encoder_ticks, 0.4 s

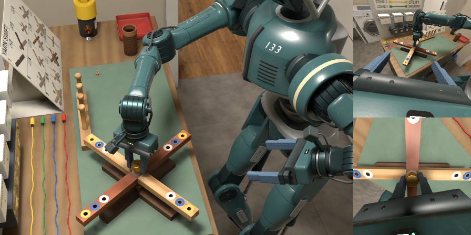R joints 80 -6 -77 58 -106 95 21, 516 79 124, 2 1 -100, 65 -76 0, 32. L joints -41 51 79 132 125 -74 142, 297 346 330, 64 -66 -39, -75 -66 -12, 110. Torso joints 438. Base. Camera 770 1024 1221, -27 -68 -69, -93 37 0
2961,1980,1169,2703,837,3127,2287,32,1585,2630,2948,3550,3473,1202,3663,110,438,0,0,2048

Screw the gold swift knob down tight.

2937,1973,1211,2696,799,3150,2832,0,1585,2631,2948,3550,3473,1202,3664,110,438,0,0,2048
